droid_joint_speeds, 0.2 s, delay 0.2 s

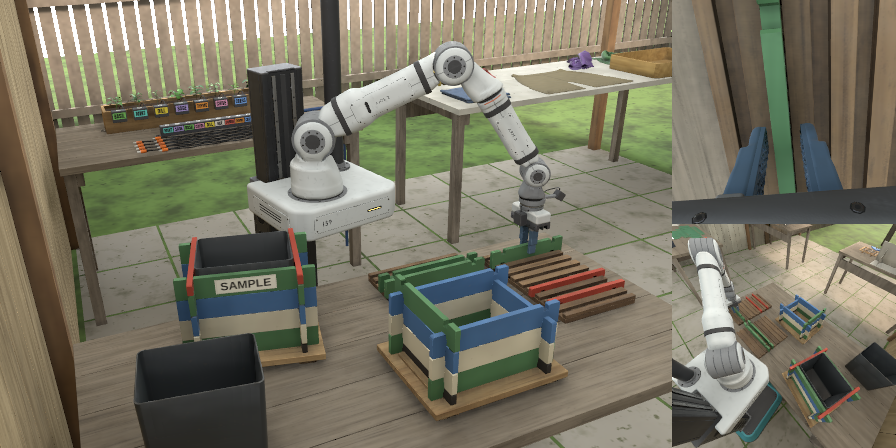R joints -53 57 90 0 32 -26, 416 468 55, 0 0 -100, 98 -18 0, 24. Torso joints 597. Base. Camera 1488 -856 880, -77 49 -41, 55 83 -3

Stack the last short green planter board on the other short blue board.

[0.00, -0.01, 0.02, 0.00, -0.01, 0.00, 1.00, 0.000, 0.000, 0.000, 0.00]
